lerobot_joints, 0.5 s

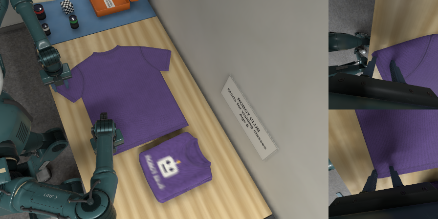R joints 119 41 -125 122 -78 66 -18, 374 -165 15, -1 0 -100, 100 0 -1, 34. L joints 122 49 -126 140 -84 67 -7, 289 178 14, -1 0 -100, 100 -1 -1, 38. Torso joints 257. Base. Camera 304 -566 1134, 27 38 -88, 90 -42 10
{"right_j1.pos": 118.9, "right_j2.pos": 41.0, "right_j3.pos": -125.4, "right_j4.pos": 121.6, "right_j5.pos": -78.3, "right_j6.pos": 66.5, "right_j7.pos": -18.4, "right_grip.pos": 31, "left_j1.pos": 122.0, "left_j2.pos": 49.0, "left_j3.pos": -126.5, "left_j4.pos": 140.1, "left_j5.pos": -84.4, "left_j6.pos": 67.4, "left_j7.pos": -7.4, "left_grip.pos": 35, "t1.pos": 256.7, "forward.pos": 0.0, "left.pos": 0.0, "turn_left.pos": 0.0}

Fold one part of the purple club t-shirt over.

{"right_j1.pos": 118.4, "right_j2.pos": 40.3, "right_j3.pos": -125.4, "right_j4.pos": 120.5, "right_j5.pos": -78.3, "right_j6.pos": 66.6, "right_j7.pos": -18.8, "right_grip.pos": 19, "left_j1.pos": 121.6, "left_j2.pos": 48.9, "left_j3.pos": -126.6, "left_j4.pos": 139.3, "left_j5.pos": -84.7, "left_j6.pos": 67.2, "left_j7.pos": -7.7, "left_grip.pos": 22, "t1.pos": 256.2, "forward.pos": 0.0, "left.pos": 0.0, "turn_left.pos": 0.0}
